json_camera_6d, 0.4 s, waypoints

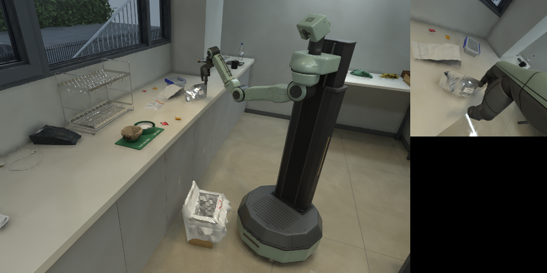R -7 -418 1972, -6 88 47, -27 -47 84, 40, tips 20 15 149, 19 97 149, 8 52 90, -14 48 80. Base. Camera 1534, 4 -88 -47
{"arm": {"position": [-0.007, -0.418, 1.972], "rotation": [-0.962, 0.078, -0.260, -0.266, -0.469, 0.842], "gripper": 0.040, "thumb": [0.020, 0.015, 0.149], "index": [0.019, 0.097, 0.149], "middle": [0.008, 0.052, 0.090], "ring": [-0.014, 0.048, 0.080]}, "base": [0.000, 0.000, 0.000]}

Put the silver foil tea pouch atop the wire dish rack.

{"arm": {"position": [-0.024, -0.476, 2.011], "rotation": [-0.981, 0.063, -0.181, -0.188, -0.505, 0.842], "gripper": 0.040, "thumb": [0.020, 0.015, 0.149], "index": [0.019, 0.098, 0.149], "middle": [0.008, 0.052, 0.090], "ring": [-0.014, 0.048, 0.080]}, "base": [0.000, 0.000, 0.000]}
